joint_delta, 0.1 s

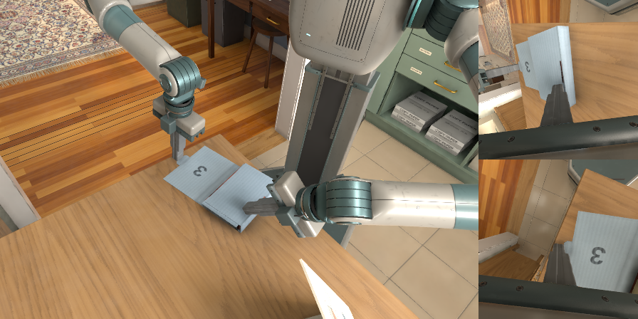R joints 84 45 -102 120 -103 86 -97, 498 -241 13, -2 -13 -99, 11 99 -13, 0. L joints 68 40 -83 103 -79 49 -134, 562 20 41, -6 -71 -70, 6 69 -72, 0. Torso joints 749. Base. Camera 977 207 669, -61 -33 -72, -52 85 5

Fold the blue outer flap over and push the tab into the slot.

R502514513506512483489501 L499497493496492502503500 B500500500
